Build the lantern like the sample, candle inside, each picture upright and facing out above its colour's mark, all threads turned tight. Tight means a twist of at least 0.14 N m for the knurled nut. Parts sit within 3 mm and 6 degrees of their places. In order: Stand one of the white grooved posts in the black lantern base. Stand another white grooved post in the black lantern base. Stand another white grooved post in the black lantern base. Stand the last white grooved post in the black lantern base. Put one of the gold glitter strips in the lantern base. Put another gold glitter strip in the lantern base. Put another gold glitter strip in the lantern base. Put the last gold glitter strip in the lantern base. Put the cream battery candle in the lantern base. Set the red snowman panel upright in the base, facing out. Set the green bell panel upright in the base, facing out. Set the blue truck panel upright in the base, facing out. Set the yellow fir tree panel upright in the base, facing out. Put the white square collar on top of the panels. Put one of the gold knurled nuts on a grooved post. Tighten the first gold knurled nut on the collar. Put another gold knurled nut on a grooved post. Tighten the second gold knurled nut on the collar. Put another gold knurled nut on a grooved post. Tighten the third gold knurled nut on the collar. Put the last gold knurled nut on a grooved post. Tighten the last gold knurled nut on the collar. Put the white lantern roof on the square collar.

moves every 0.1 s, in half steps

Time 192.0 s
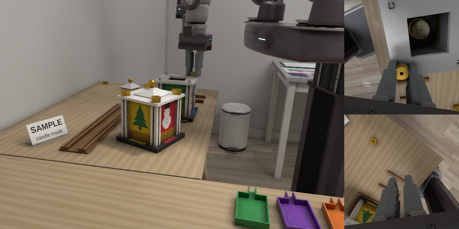C518 R516526563500600500583500556013e553413542 L518548495501600499419501559020e542429473

L502498499500624500500
L502498499500624500500
L502498499502622499500
L502498499502624499500
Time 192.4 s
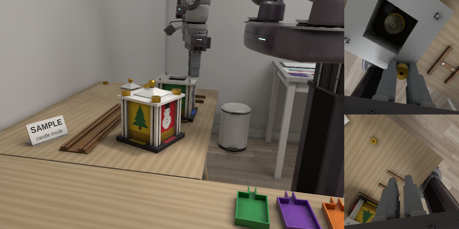C518 R516526563500600500583500556013e553413542 L518548495501600499495501600020e542429473

L502498499500614500500
L502498499500574500500
hold
L502498499500504500500
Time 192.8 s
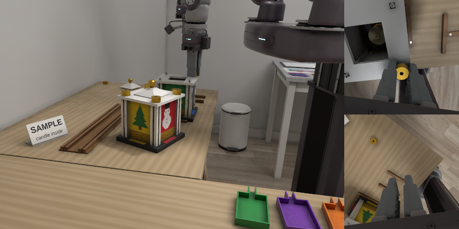C518 R516526563500600500583500556013e553413542 L518548496501600499548500588020e542429473

hold
L503498497500492500510
L503498497500452500508
L503498497500406500500
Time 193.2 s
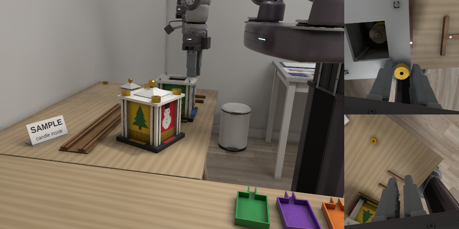C518 R516526563500600500583500556013e553413542 L518548496501600499536500593028e543429473

L500498497500382500500
L500498497500376500500
L502498499498376501500
L502500499498378501500
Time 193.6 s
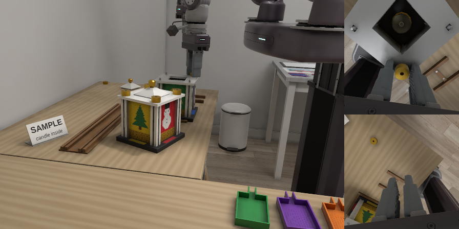C518 R516526563500600500583500556013e553413542 L518548495501600499451501587028e543429473

L502500499500378500500
L503498497500376500500
L503498497500378500500
L503498497500376500500
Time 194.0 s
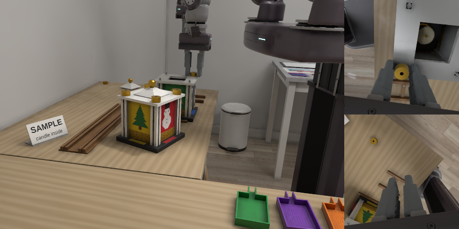C518 R516526563500600500583500556013e553413542 L518548495501600499401501516028e543429473

L502498499498378501500
L502498499498376501500
L502500499500378500500
L500498497501378502500
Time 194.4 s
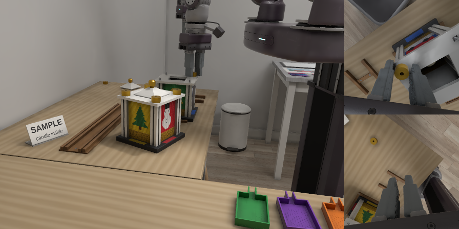C518 R516526563500600500583500556013e553413542 L518548496501600499425500433028e543429473

L500498497500378500500
L503498497500376500500
L502498499500378500500
L502498499498378501500
